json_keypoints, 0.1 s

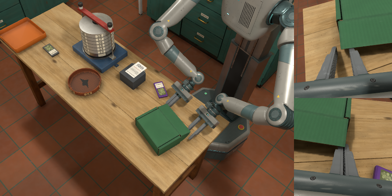R 566 -3 19, 86 -3 -52, -3 -100 1, 2. L 567 213 27, 81 -3 -59, -4 -100 0, 30. Base. Camera 1237 700 1420, -36 -47 -80, -81 59 2
{"right": {"points": [463.0, 1.2, 81.1, 566.0, 8.3, 18.8, 565.3, -13.3, 19.1]}, "left": {"points": [469.6, 216.7, 97.8, 565.8, 188.1, 27.4, 567.5, 237.8, 27.2]}, "base": [0.0, 0.0, 0.000]}

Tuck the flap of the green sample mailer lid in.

{"right": {"points": [463.8, 0.9, 79.9, 566.2, 7.5, 17.0, 565.7, -12.5, 17.2]}, "left": {"points": [469.3, 211.7, 169.0, 542.1, 183.7, 73.9, 539.8, 237.8, 71.6]}, "base": [-0.1, 0.1, 0.000]}
